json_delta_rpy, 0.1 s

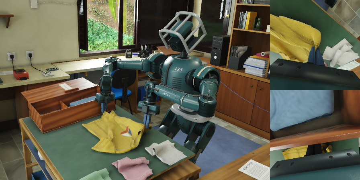R 463 -229 89, 1 -18 -98, -100 1 -1, 2. L 418 148 131, 16 6 -98, -34 94 0, 3. Base. Camera 1235 1148 764, -56 -76 -32, -81 58 3

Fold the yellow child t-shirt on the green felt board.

{"right": {"grip": 0.00}, "left": {"grip": 0.02}}
